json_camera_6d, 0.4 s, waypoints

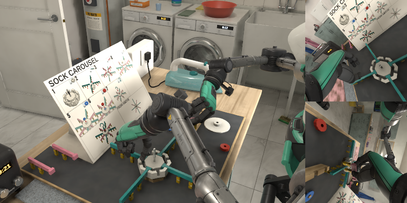R 116 59 902, -78 61 16, 24 52 -82, 2, tips 15 37 124, 23 55 125, 8 54 125, -10 43 56, -22 41 51. L -45 144 757, 0 85 52, 87 26 -42, 25, tips 14 -27 124, 24 -67 126, 6 -67 126, -10 -40 66, -21 -39 60. Base. Camera 648, 0 -86 -52
{"right": {"position": [0.116, 0.059, 0.902], "rotation": [0.583, 0.602, 0.546, 0.236, 0.518, -0.822], "gripper": 0.002, "thumb": [0.015, 0.037, 0.124], "index": [0.023, 0.055, 0.125], "middle": [0.008, 0.054, 0.125], "ring": [-0.010, 0.043, 0.056], "little": [-0.022, 0.041, 0.051]}, "left": {"position": [-0.045, 0.144, 0.757], "rotation": [0.497, -0.454, 0.739, 0.868, 0.262, -0.422], "gripper": 0.025, "thumb": [0.014, -0.027, 0.124], "index": [0.024, -0.067, 0.126], "middle": [0.006, -0.067, 0.126], "ring": [-0.010, -0.040, 0.066], "little": [-0.021, -0.039, 0.060]}, "base": [0.000, 0.000, 0.000]}

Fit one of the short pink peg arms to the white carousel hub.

{"right": {"position": [0.107, 0.132, 0.849], "rotation": [0.564, 0.566, 0.601, 0.343, 0.502, -0.794], "gripper": 0.000, "thumb": [0.017, 0.057, 0.116], "index": [0.021, 0.044, 0.121], "middle": [0.005, 0.043, 0.120], "ring": [-0.010, 0.043, 0.056], "little": [-0.021, 0.041, 0.051]}, "left": {"position": [-0.046, 0.143, 0.757], "rotation": [0.498, -0.455, 0.739, 0.867, 0.263, -0.423], "gripper": 0.025, "thumb": [0.015, -0.027, 0.124], "index": [0.024, -0.067, 0.126], "middle": [0.006, -0.067, 0.126], "ring": [-0.010, -0.040, 0.065], "little": [-0.021, -0.039, 0.060]}, "base": [0.000, 0.000, -0.001]}
